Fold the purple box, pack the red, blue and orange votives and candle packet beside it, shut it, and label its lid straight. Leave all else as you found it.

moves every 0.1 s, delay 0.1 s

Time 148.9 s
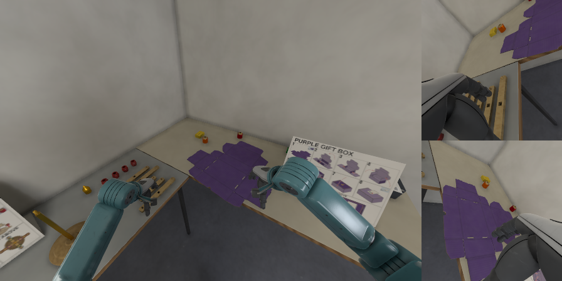C535 R543604329500600500492500600096t515488623i521606624m504606625e599591271 L440627335500600500508500400096t515512623i521394624m504394625e420606247 E496535

hold
B501501497
B504505489
B509510478
B514515467
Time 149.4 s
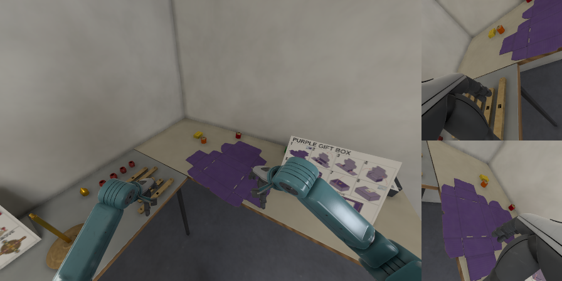C535 R543604329500600500492500600096t515488623i521606624m504606625e599591271 L440627335500600500508500400096t515512623i521394624m504394625e420606247 E496535

B519520457
B522524449
B525527441
B528529434
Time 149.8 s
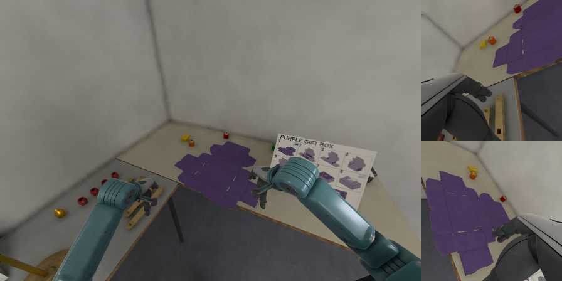C535 R543604329500600500492500600096t515488623i521606624m504606625e599591271 L440627335500600500508500400096t515512623i521394624m504394625e420606247 E496535

B531531429
B533533425
B534534423
B534534422
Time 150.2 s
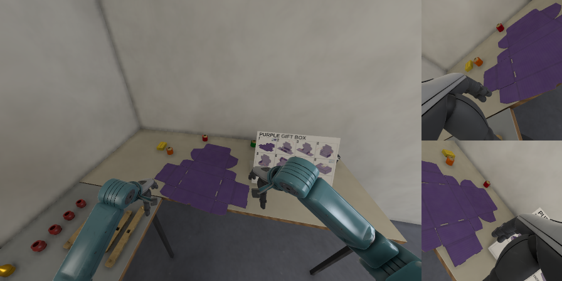C535 R543604329500600500492500600096t515488623i521606624m504606625e599591271 L440627335500600500508500400096t515512623i521394624m504394625e420606247 E496535

B533534423
B532533426
B530531431
B528528436
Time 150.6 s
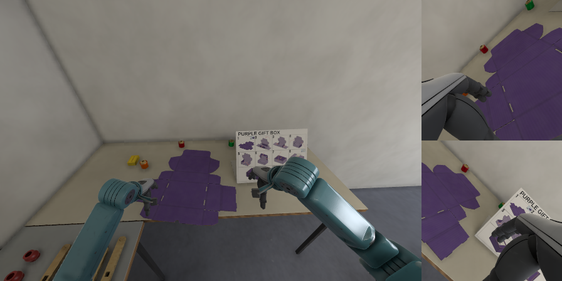C535 R543604329500600500492500600096t515488623i521606624m504606625e599591271 L440627335500600500508500400096t515512623i521394624m504394625e421606247 E496535

B525525443
B521522451
B517518460
B512513469
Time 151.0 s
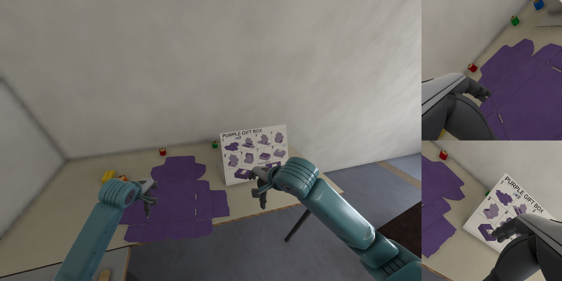C535 R543604329500600500492500600096t515488623i521606624m504606625e599591270 L440627335500600500508500400096t515512623i521394624m504394625e421606247 E496535

B508509480
B503504491
hold
hold
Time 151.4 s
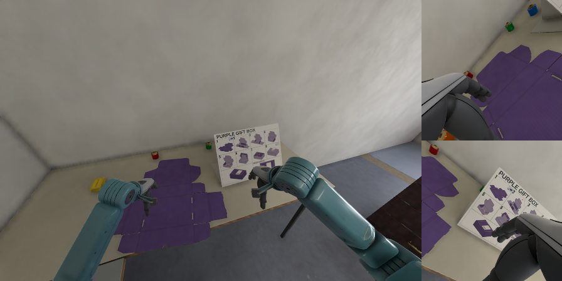C535 R543604329500600500492500600096t515488623i521606624m504606625e599591270 L440627335500600500508500400096t515512623i521394624m504394625e420606247 E496535

hold
hold
E501501
E514510
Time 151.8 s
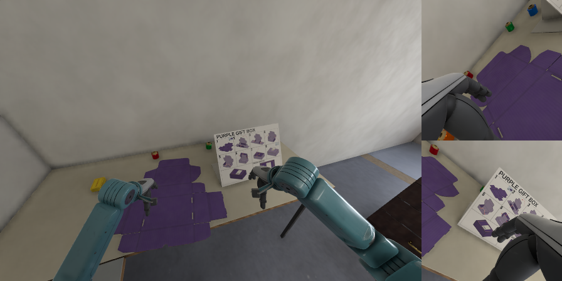C535 R543604329500600500492500600096t515488623i521606624m504606625e599591271 L440627335500600500508500400096t515512623i521394624m504394625e420606247 E496536

E540527
E567545
E579553
E569546
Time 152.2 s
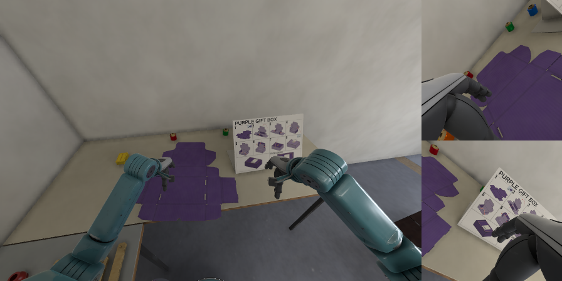C542 R560601322500600500510500599096t515488623i521606624m504606625e605589254 L460624346500600500490500401096t515512623i521394624m504394625e425604263 E506543

hold
hold
hold
hold
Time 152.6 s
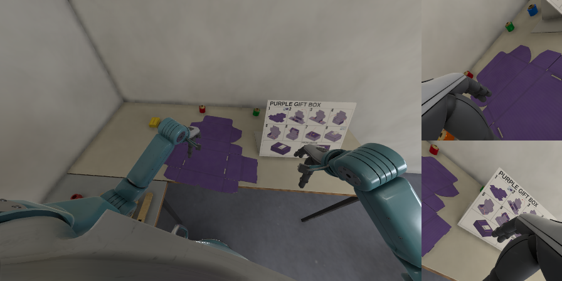C549 R576599311500600500529500596096t515488623i521606624m504606625e607586237 L482622354500600500471500404096t515512623i521394624m504394625e432601279 E517550

hold
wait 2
R492506517499499500500 L487497510499499500500
R483512534 L474495521
R479515543499499500500 L467494527499499500500
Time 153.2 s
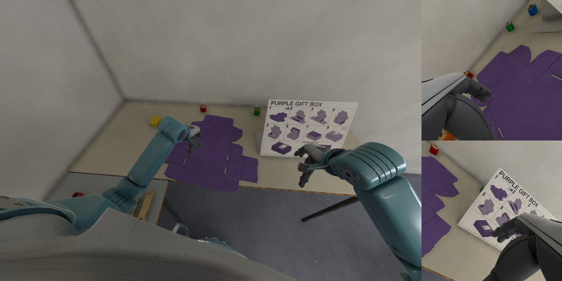C549 R574601316500600499528501596096t515488623i521606624m504606625e603587243 L479621357500600499472499404096t515512623i521394624m504394625e430600282 E517550

R479516543499498500500 L466494527499498501500
R480515542499498501500 L467493526499498501500
R480515542 L468493525498498500500
R479515543499499501500 L467493526
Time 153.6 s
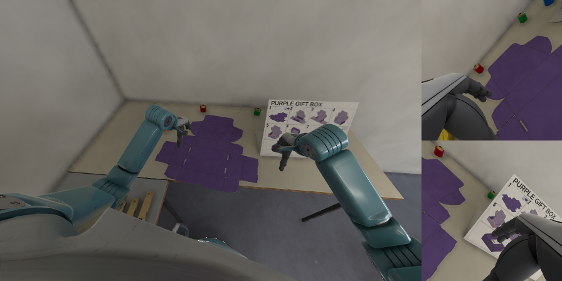C549 R567607331500600497527503596096t515488623i521606624m504606625e596587252 L467619367499600498473498404096t515512623i521394624m504394625e426597287 E517550

R479516542499498500500 L467494526499499501500
R479515542500498500500 L468494526499498501500
R481514539500498500500 L470494524
R488509525 L481496515
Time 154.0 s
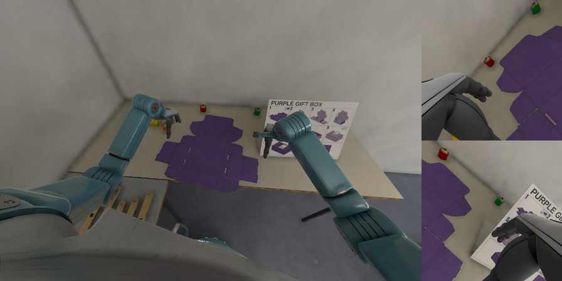C549 R558613349499600495524505597096t515488623i521606624m504606625e585584265 L453616377499600495476495403096t515512623i521394624m504394625e422591294 E517550

R495504510 L493498505
L499499500
hold
hold
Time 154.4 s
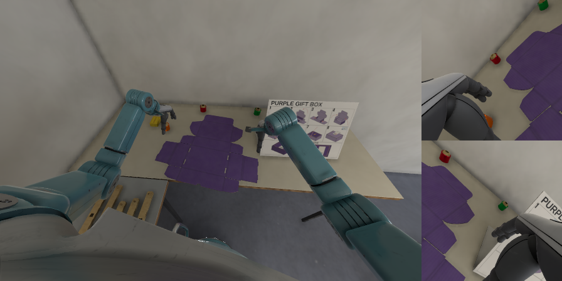C549 R555615355499600495523505597096t515488623i521606624m504606625e580582269 L448615381499600495476495403096t515512623i521394624m504394625e420589296 E517550

R500502500 L500503500
R500508500e496511500 L501509500499500500500e499507501
R500517500e493523500 L501517500e498516502
R500525500499500500500e492531499 L500524500e497522502
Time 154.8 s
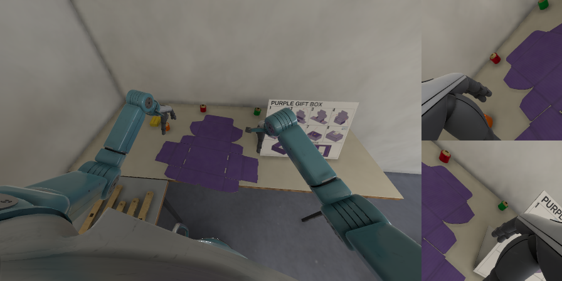C549 R555616355499600495523505597096t515488623i521606624m504606625e579585269 L448616381499600495476495403096t515512623i521394624m504394625e420590296 E517550

R500528501e492532499 L500528500e497524500
R500526500e493531499 L500526500e497524500
R500523500e495529500 L500524500e497523501
R500521500e496528500 L500521500e497522502
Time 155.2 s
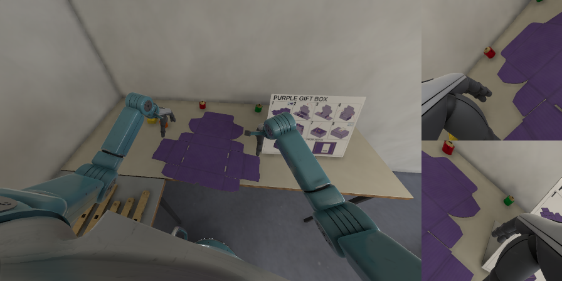C549 R554618353499600494523506597096t515488623i521606624m504606625e575586266 L447618378499600494476494403096t515512623i521394624m504394625e418589293 E517550

R500522500e496528500 L500521500e497522502
R500521500e495528501 L500520500e496522502
R500520500e494528501 L500520500e496522502
R500515500e494527502 L500516500e495521503
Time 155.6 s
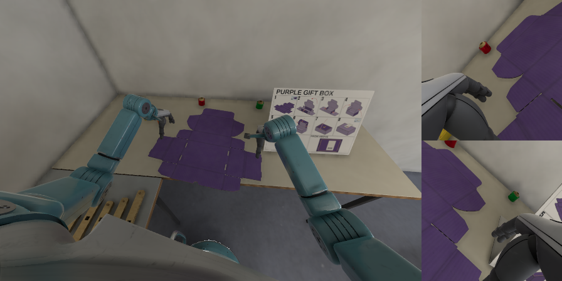C549 R553617349499600494523506597096t515488623i521606624m504606625e572591263 L446617375499600495476494403096t515512623i521394624m504394625e415591291 E517550

R500508500e494521502 L500508500e495515504
Re495510501 Le497506502
hold
hold
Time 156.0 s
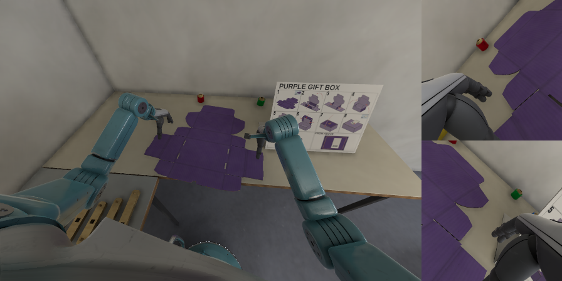C550 R552614347499600494523506597096t515488623i521606624m504606625e569590261 L446614373499600495476495403096t515512623i521394624m504394625e413589290 E517550

hold
R500501500
R500503499 L499503499
R497513495501500500500e508503494 L497513496
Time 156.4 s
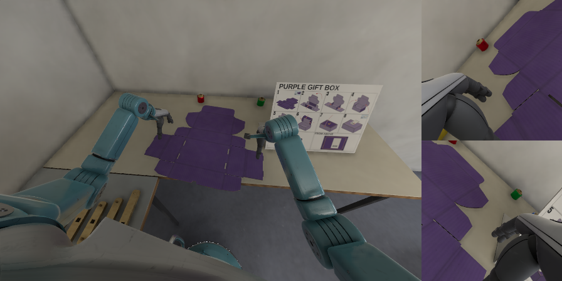C550 R552615347499600494523506597096t515488623i521606624m504606625e569590261 L446615373499600495476494403096t515512623i521394624m504394625e413589290 E517550

R495524492e515504490 L495525493
R495527492e515503491 L495527493
R497523494500500501500e513501494 L497523494501499500500
R499518497e510500496 L498518497
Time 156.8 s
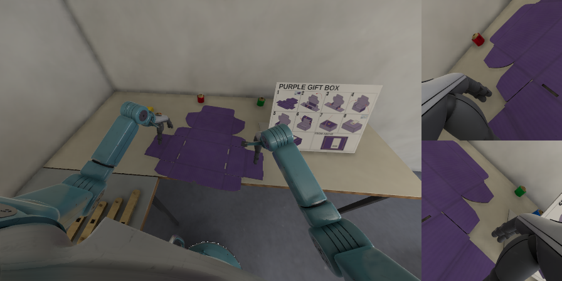C549 R551623345499600495523505597096t515488623i521606624m504606625e574592258 L444623371499600494476494403096t515512623i521394624m504394625e412591286 E517550

R500515498e506500498 L499514498
R499509499e503500499 L500508499
hold
hold
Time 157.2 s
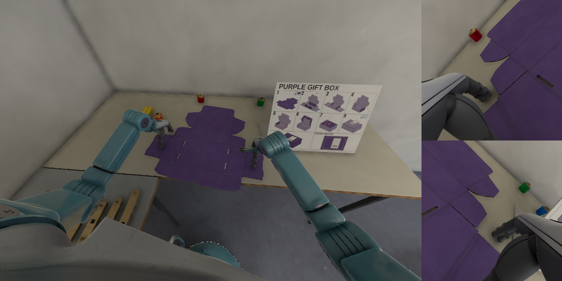C549 R550628344499600496524504597096t515488623i521606624m504607625e577592257 L444628370499600496477496403096t515512623i521394624m504393625e412593283 E517550

hold
R499502494 L499502494
R499501488 L499502487
R506501485499499500500 L504501478498499500500
